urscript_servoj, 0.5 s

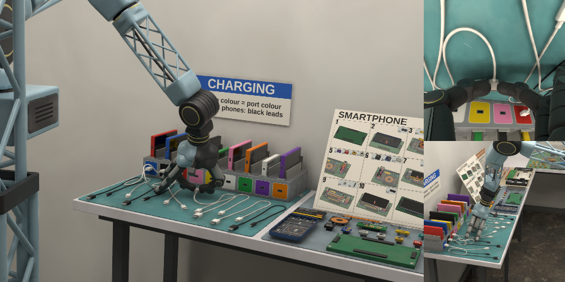R joints 1 69 -42 105 -72 -47 -19, 695 -332 17, 41 4 -91, 7 100 7, 8, tips 0 -18 158, 30 109 170, 0 14 161, -30 106 171. Torso joints 644. Camera -938 -542 495, 97 10 -20, 12 -99 5
servoj([0.0158, 1.1972, -0.7325, 1.8345, -1.2505, -0.8274, -0.3384])
rq_move(241)
set_thumb([0.000, -0.018, 0.158])
set_index([0.030, 0.109, 0.170])
set_middle([0.000, 0.014, 0.161])
set_ring([-0.030, 0.106, 0.171])
set_torso([0.644])

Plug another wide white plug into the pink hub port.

servoj([0.0029, 1.1661, -0.7391, 1.8750, -1.1866, -0.8300, -0.4004])
rq_move(255)
set_thumb([0.000, -0.014, 0.156])
set_index([0.030, 0.107, 0.170])
set_middle([0.000, 0.007, 0.158])
set_ring([-0.030, 0.096, 0.175])
